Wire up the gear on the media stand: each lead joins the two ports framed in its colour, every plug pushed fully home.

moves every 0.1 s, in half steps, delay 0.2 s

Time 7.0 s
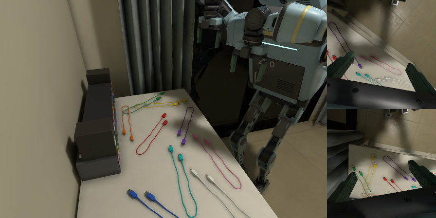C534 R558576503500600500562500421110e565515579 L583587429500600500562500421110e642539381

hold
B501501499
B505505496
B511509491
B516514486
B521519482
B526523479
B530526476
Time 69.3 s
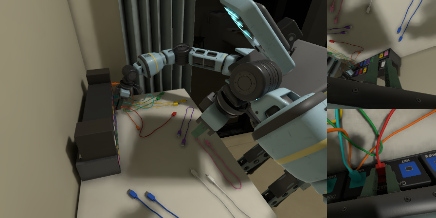C534 R433654476461591489524499403017e524590511 L521589344461587532437500422015e582582276

hold
hold
R485502496
R483502495
R479502493
R477502492
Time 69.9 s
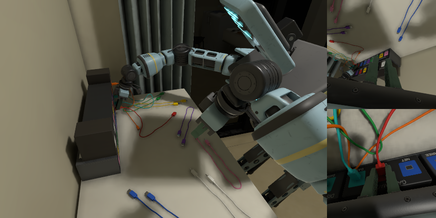C534 R432654476461591489524499403017e523590510 L521589344461587532437500422015e582582276

hold
hold
R486502496e500490500
R496502498499500506513e505488509
R498502499e506500511
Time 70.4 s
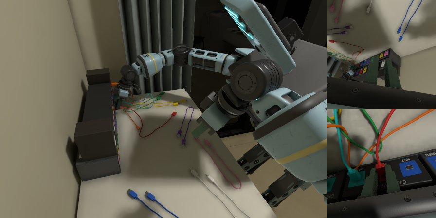C534 R432654476461592489524499403017e523591509 L521589344461586532437500422015e582582276

Re502502505
hold
hold
hold
hold
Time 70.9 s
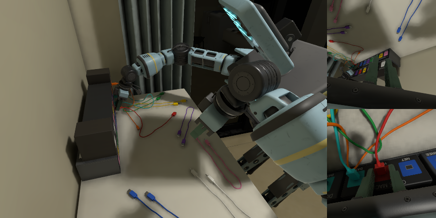C534 R431654476459591489524499403030e524589510 L520589344461587532437500422015e582582276

hold
hold
R516478503
R531458504500498500500
R544444499500480500500
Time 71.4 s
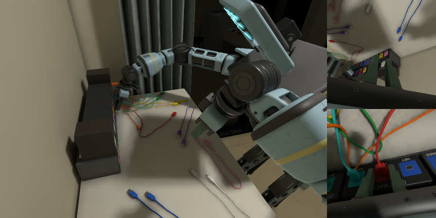C534 R432654476459591489524499403030e524589510 L520590344461587532437500422015e582582276

R550446489500460500500
R546460474498446499500
R539476465499442497500
R533488460501440498500e502498501
R530494456500440500500
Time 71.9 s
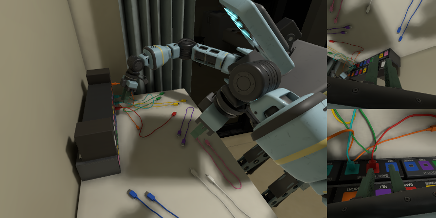C534 R444641472466590475557499418030e531586521 L520590344461587532437500422015e582582276

R528498455500440500500
R526500459500440500500
R524502460500440500500
R524504460500440500500
R524506458500440500500e475502467
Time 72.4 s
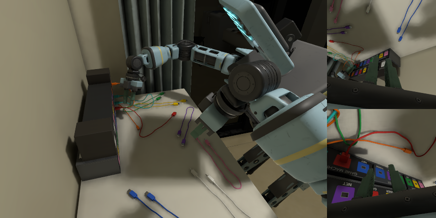C534 R451640462482590462590499456030e530587519 L520590344461587532437500422015e582582276

R524506458500440500500
R523506457500440500500
R525512456501440498500
R527514453500440500500
R528516451500444500500
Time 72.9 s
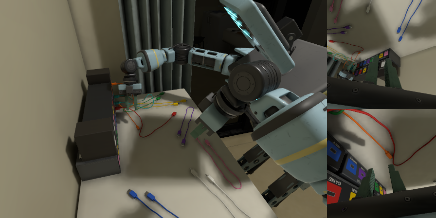C534 R457641450505591458599499510030e524589510 L520590344461587532437500422015e582582276

R521522461500460500500
R513524475500476500500e492508479
R507518490e497502492
hold
hold
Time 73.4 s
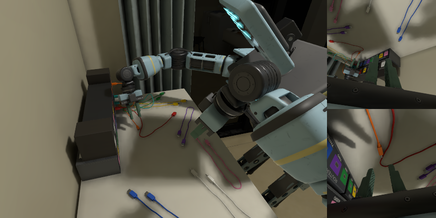C534 R463647441520591463589499546030e518592500 L520590344461587532437500422015e582582276

hold
hold
hold
R501512503500502500494
R502526505499504502500
R501538507500504500500
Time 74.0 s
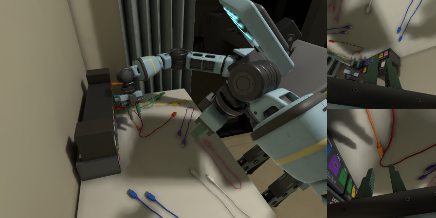C534 R463647441520590462589500546030e519592500 L520590344461587532437500422015e582582276

R500544504502504501500
R499546502
R500544500500500500500
R500536500e500510496
R500528500
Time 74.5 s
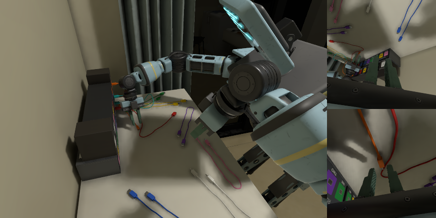C534 R463658442518591462590500543024e519597501 L520590344461587532437500422015e582582276

R500518500
R500512500
R500506500
hold
hold
R500504500500500500475
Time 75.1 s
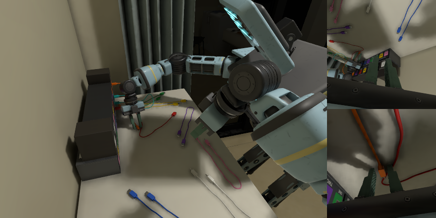C534 R463663442518591462590500544024e519599500 L520590344461587532437500422015e582582276

hold
hold
hold
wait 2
R502490501
R502472505500504500500
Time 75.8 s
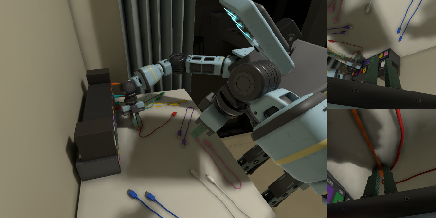C534 R463663442518591462590500543011e519599500 L520590344461587532437500422015e582582276

R496446515500522500500
R490432528500538500500
R488436538500546500500
R485450546500550500500e531468550
R484462548500552500500
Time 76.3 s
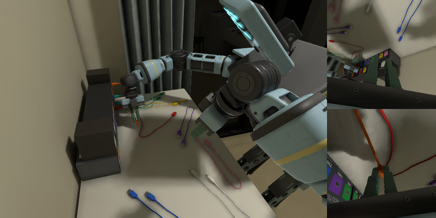C534 R462652446510591459597500525011e523593509 L520590344461587532437500422015e582582276

R486468548500552500500
R486472548500552500500
R485474550500554500500
R485476550500554500500
R485478550500552500500e529482530 Le500500500
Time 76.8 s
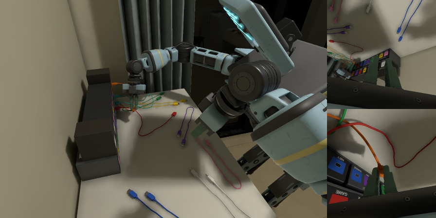C534 R458642459490591459597500477011e531589520 L520590344461587532437500422015e582582276

R485478550500552500500
R487476551500554500500
R486478553500554500500
R484478556502552501500
R484476558502552501500
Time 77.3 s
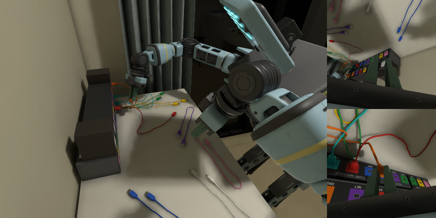C534 R455637471474591467578500437011e536586526 L520590344461587532437500422015e582582276

R480478561500552500500e510484507
R469486563500552500500
R458494558500548500500
R461506535500532500500
R470516513502514501500
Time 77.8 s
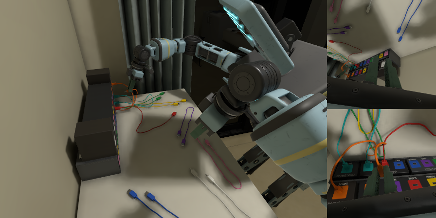C534 R449631487461591483539500408011e540583529 L520590344461587532437500422015e582582276

R484512502502504501500
hold
hold
hold
R486500496
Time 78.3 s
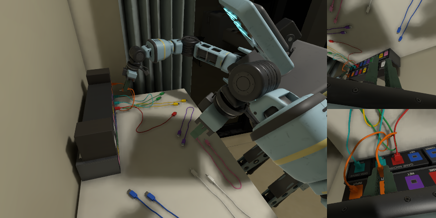C534 R442633492459591490525500403011e536583526 L520590344461587532437500422015e582582276

R471498492497502501500
R464498489
R463498491
R468500493
R475500493
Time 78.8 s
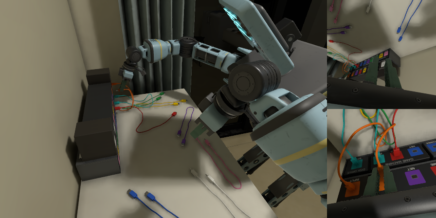C534 R436633490459590489524499403011e533583522 L520590344461587532437500422015e582582276

R483500495
R486500496
R491500496
R494500498
hold
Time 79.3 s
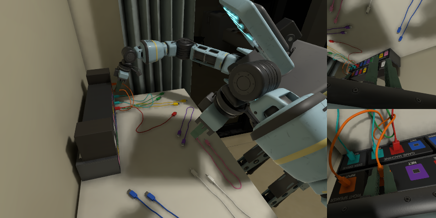C534 R431633489459591489524500403011e528584516 L520590344461587532437500422015e582582276

hold
R489500495
R481500494
R479500493
R477500492
R473502491
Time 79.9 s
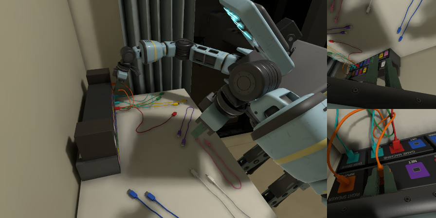C534 R430633489460591490524499403011e527584514 L520589344461587532437500422015e582582276

R475502492
R477502492
hold
hold
R488502497
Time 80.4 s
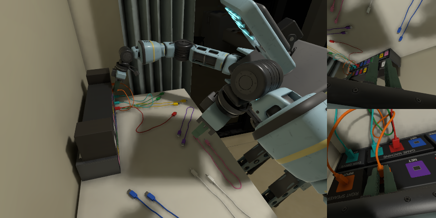C534 R429633488461591490524499403011e525584510 L521589344461586532437500422015e582582276

R498502499499500506513e512494518
R501500498e509494515
Re506494507
hold
hold
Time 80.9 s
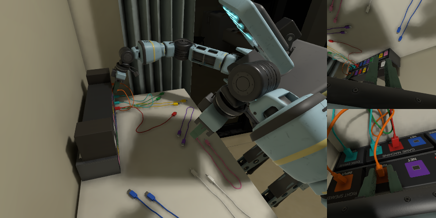C534 R428633488459591490524500403024e526583513 L520590344461587531437500422015e582582276

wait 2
R500500500
hold
R502498501500500500511
R515484504500506500500
R532470512500514500500
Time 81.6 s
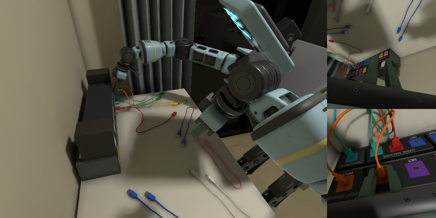C534 R429633488458590490524500403024e526583513 L520590344461587532437500422015e582582276

R547470518499534502500
R554480521499552502500
R554492521499560502500
R550502521499560502500
R546508520501562503500e516490513
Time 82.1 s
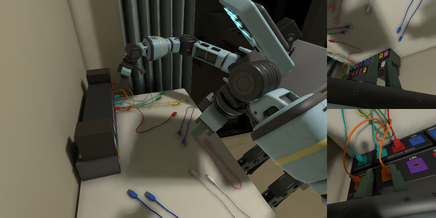C534 R438627491456590499501499400035e533580521 L520590344461587532437500422015e582582276

R544510519501562503500e506486502
R542510518499562502500
R542514518500562500500
R540516517502562501500e490512493
R539516515502562501500
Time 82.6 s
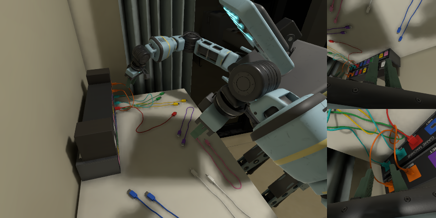C534 R451629497461589524447499415035e537577525 L520590344461587532437500422015e582582276

R542516514502562501500
R542514514502562501500
R542514514502560501500
R544516514502560501500
R546518513502562501500e493492491
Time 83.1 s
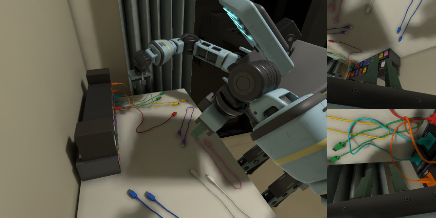C534 R462633501480588542409500458035e535580523 L520590344461587532437500422015e582582276

R547518512502562501500
R547518512502562501500
R552524511503562499500
R554528512503560499500
R555532513502556501500e511514516
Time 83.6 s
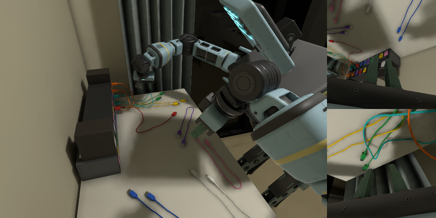C534 R474638504506587548401500514035e533580522 L520590344461587532437500422015e582582276

R544534510500542500500e510508513
R528530506500524500500e505512509
R512520503500510500500e504510506
hold
hold
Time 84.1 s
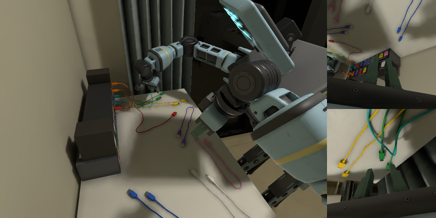C534 R486646507526587542416499554035e535584525 L520590344461587532437500422015e582582276

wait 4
R498500499
hold
hold
hold
R505502513500508500490
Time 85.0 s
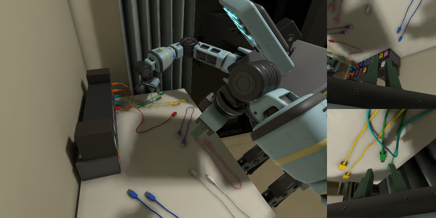C534 R486647507527587542416500555035e535584525 L520590344461587532437500422015e582582276

R511506524500518500500
R512518527501524498500
R510532522501524498500
R506544516500514500500
R504550511
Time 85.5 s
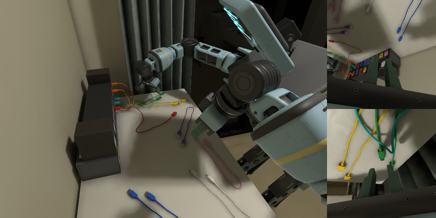C534 R489651512534586537426500567025e537587526 L520590344461587532437500422015e582582276

R502546505500500500500
R501536503
R500522500
R500514500e495496496
Re497494497
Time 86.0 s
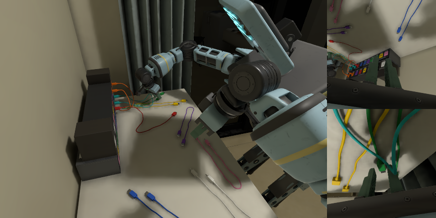C534 R489661514535586537427500568025e536590526 L520590344461587532437500422015e582582276

hold
hold
R500500500
R500500500500500500482
hold
hold
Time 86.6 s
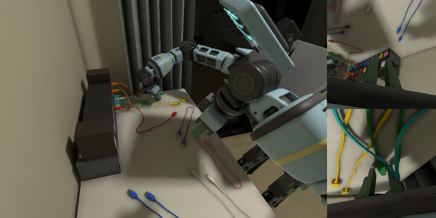C534 R489662514534586537427500568023e536590526 L520590344461587532437500422015e582582276

hold
hold
hold
R500484500
R499466497500498500500
R495440487500486500500
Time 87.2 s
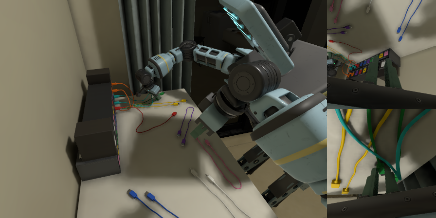C534 R489662514534586537427500568014e536590526 L520590344461587532437500422015e582582276

R491426475500472500500
R485436454500460500500
R480458441501452498500
R476480435501448498500e478478471
R476492435500446500500e480478472
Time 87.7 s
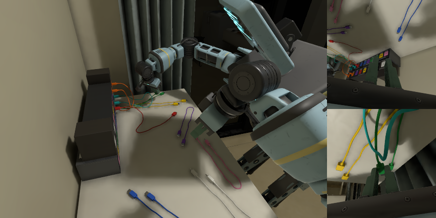C534 R487648508526587542416500554014e536585526 L520590344461587532437500422015e582582276

R477498436498446499500
R479500439498446499500
R478502440500446500500
R478502440500446500500
R480502441500446500500
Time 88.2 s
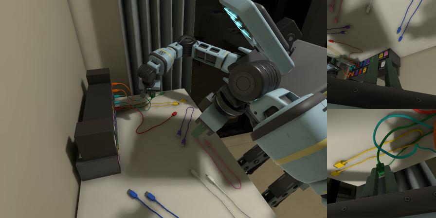C534 R481645491504587550400501507014e531581519 L520590344461587532437500422015e582582276

R481502444500446500500e490492483
R481504444498446499500e493490486
R480502441498444499500e493492486
R480502441499444502500e494494489
R480502441499446502500
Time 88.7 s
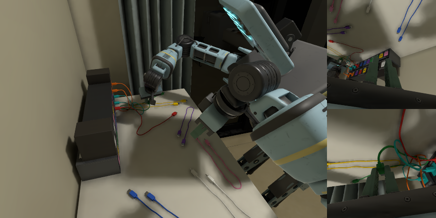C534 R476645476479587546410501457014e527579514 L520590344461587532437500422015e582582276

R482502440500446500500
R483502438500446500500
R482502436500446500500
R483502434500446500500e493496486
R481502433498446499500e492496483
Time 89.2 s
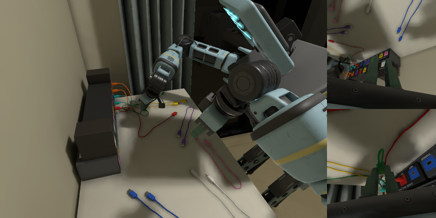C534 R471646459459586529443500418014e526579510 L520590344461587532437500422015e582582276

R482502431498446499500e490502483
R481506427500446500500e487506479
R479510423500446500500e484508471
R476518420500450500500e482510466
R472522423500454500500e480514461
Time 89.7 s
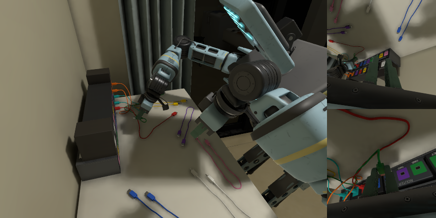C534 R466647441450586506489500401015e523579506 L520589344461587532437500422015e582582276

R475526446500468500500
R481526472498484499500
R489516491
R496504498500498500500
R500500500
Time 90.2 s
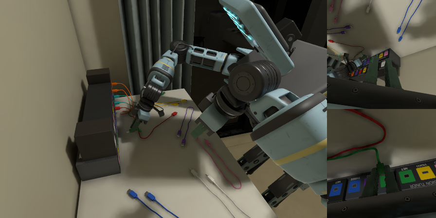C534 R459653425452587488524500403014e518583497 L520590344461587532437500422015e582582276

hold
R497500501
R486500498
R474500495
R465500491
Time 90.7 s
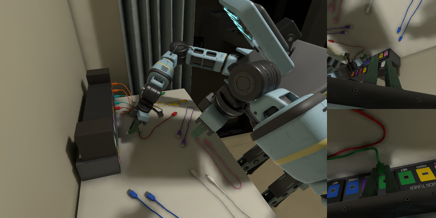C534 R459653424452587488525500403014e518583497 L520590344461587532437500422015e582582276

R463500491
R466500494499500502500
R474500495e496498485
R482500497
R486500496
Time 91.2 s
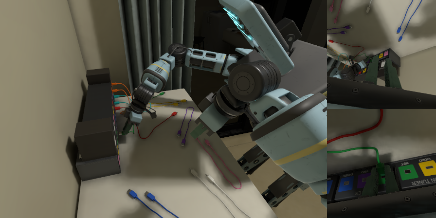C534 R450653422452587488524500403014e516585492 L520590344461587532437500422015e582582276

hold
R494500499
hold
hold
R490500498
R485502496
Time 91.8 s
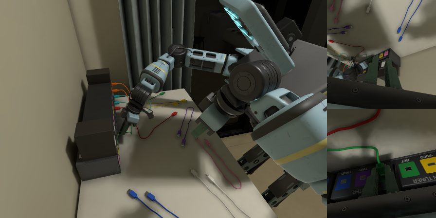C534 R448653422452587488525500403014e516585490 L520590344461587532437500422015e582582276

R482502497
R484502497
hold
hold
hold
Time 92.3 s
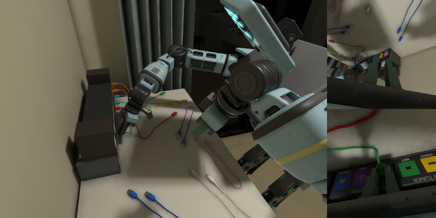C534 R447653422452587488525500403014e515585489 L521589344461587532437500422015e582582276

R482502497
R476502494
R473502493
R475502493
hold
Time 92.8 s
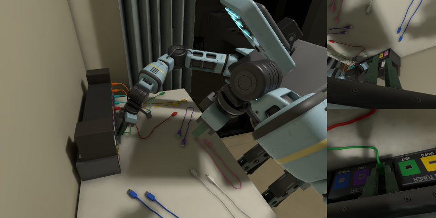C534 R445653421453588488524500403014e515586487 L521589344461587531437500422015e582582276

hold
hold
R488500497
R496500498498500506513
R498500499
hold
